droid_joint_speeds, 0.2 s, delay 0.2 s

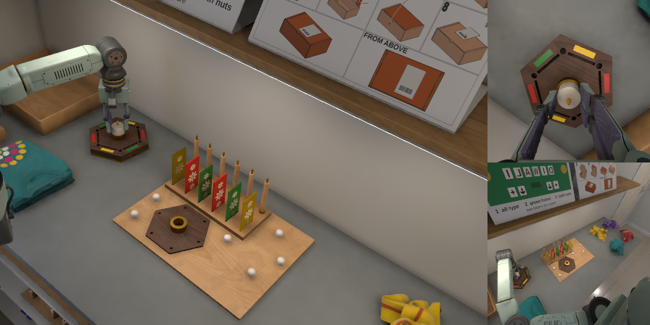R joints -63 97 85 82 84 96 117, 766 214 71, 0 0 -100, -69 73 0, 36. Torso joints 610. Base. Camera -28 -775 1025, 63 41 -66, 61 -79 9

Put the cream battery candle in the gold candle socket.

[0.00, -0.02, 0.02, 0.01, 0.01, -0.02, 0.00, 0.80, 0.000, 0.000, 0.000, 0.00]
